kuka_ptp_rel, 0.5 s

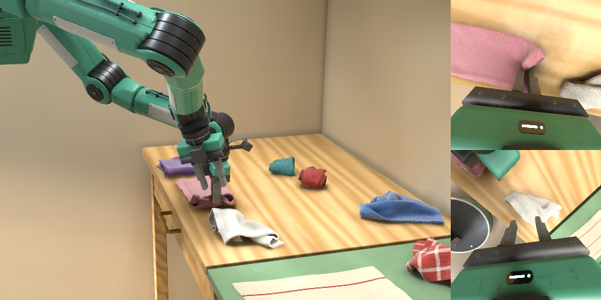R joints 71 36 -115 103 43 -58 28, 541 -172 277, 31 -1 -95, 82 -50 27, 40. L joints 36 -5 -54 51 21 -84 45, 585 -15 174, 0 13 -99, 1 -99 -13, 9. Torso joints 884. Base. Camera 168 -1676 846, 25 92 -30, 97 -26 0

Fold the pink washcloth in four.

L: PTP_REL {A1 -1.90, A2 5.80, A3 3.30, A4 12.12, A5 3.23, A6 -4.54, A7 -1.34}
L: GRIP(5.5)
